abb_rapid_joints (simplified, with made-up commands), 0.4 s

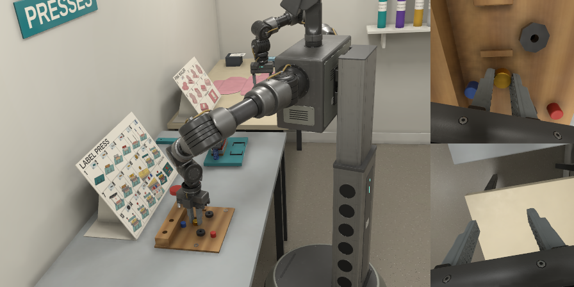R joints 121 55 -127 113 -73 11 34, 460 -412 1001, 0 0 -100, 94 34 0, 67. L joints 89 78 -126 116 -56 -16 34, 322 501 806, 0 1 -100, -100 -1 -1, 23. Torso joints 757. Base. Camera -508 1626 1759, 48 -76 -43, -86 -49 -9
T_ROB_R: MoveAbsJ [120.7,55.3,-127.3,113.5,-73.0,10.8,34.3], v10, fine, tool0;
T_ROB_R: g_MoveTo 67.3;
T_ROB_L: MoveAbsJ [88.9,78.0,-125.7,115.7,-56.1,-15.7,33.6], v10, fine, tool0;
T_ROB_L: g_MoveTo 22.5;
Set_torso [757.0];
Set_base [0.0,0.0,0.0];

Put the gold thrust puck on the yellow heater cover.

T_ROB_R: MoveAbsJ [120.8,55.4,-127.3,113.5,-73.0,10.8,34.2], v10, fine, tool0;
T_ROB_L: MoveAbsJ [91.0,79.2,-124.5,117.6,-59.4,-15.2,34.9], v30, fine, tool0;
T_ROB_L: g_MoveTo 0.0;
